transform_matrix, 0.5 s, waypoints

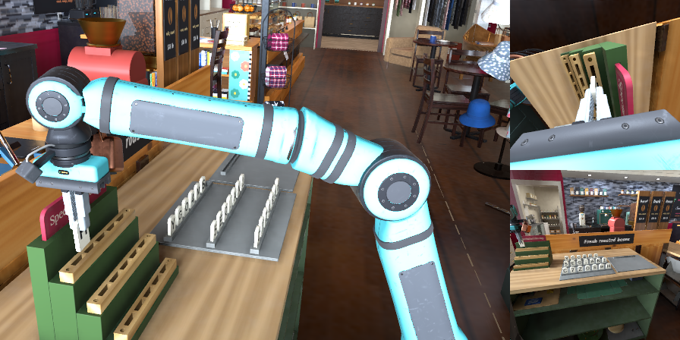R 648 454 219, 3 -7 -100, 91 41 0, 7. Base. Camera -20 912 624, 52 -77 -36, -82 -57 5
matrix: -0.404 0.914 0.028 0.648 0.912 0.405 -0.069 0.454 -0.074 -0.002 -0.997 0.219; gripper: 0.007
base: 0.000 0.000 0.000

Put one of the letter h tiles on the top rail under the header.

matrix: -0.404 0.914 0.025 0.642 0.912 0.405 -0.064 0.471 -0.069 -0.003 -0.998 0.207; gripper: 0.000
